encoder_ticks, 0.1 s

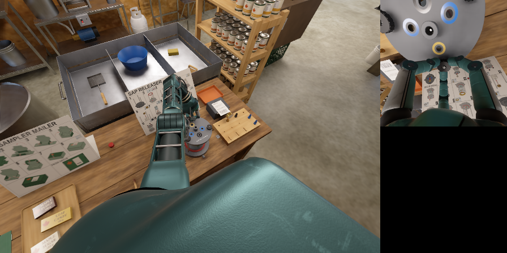R joints 42 54 32 -38 -99 -72, 430 -405 199, 0 0 -100, 88 48 0, 20, tips 0 -17 150, 16 9 151, -17 10 152. Torso joints 819. Base. Head -46 57. Camera 77 -49 900, 37 -39 -84, -72 -69 0
2526,2667,2407,1617,919,1224,20,0,-17,150,16,9,151,-17,10,152,819,0,0,2048,1524,2700

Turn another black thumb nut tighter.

2526,2684,2373,1620,929,1244,8,0,-18,150,16,9,152,-17,10,153,819,0,0,2048,1524,2700
